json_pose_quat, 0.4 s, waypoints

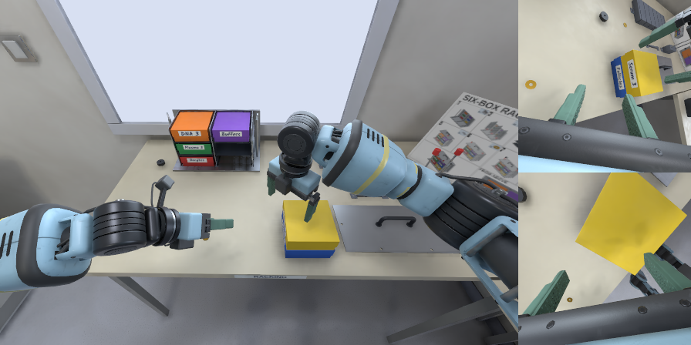R 484 -78 163, -1 0 -100, -71 -71 1, 110. L 424 96 164, 46 -59 -66, -35 -81 48, 55. Base. Head 0 44. Camera 153 0 593, 72 0 -69, 0 -100 0
{"right": {"position": [0.484, -0.078, 0.163], "rotation": [0.005, 0.923, -0.384, -0.005], "gripper": 0.110}, "left": {"position": [0.424, 0.096, 0.164], "rotation": [0.294, 0.907, -0.100, 0.286], "gripper": 0.055}, "base": [0.000, 0.000, 0.000], "head": [-0.002, 0.768]}

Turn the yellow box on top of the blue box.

{"base": [-0.009, -0.043, 0.002], "head": [-0.003, 0.768]}
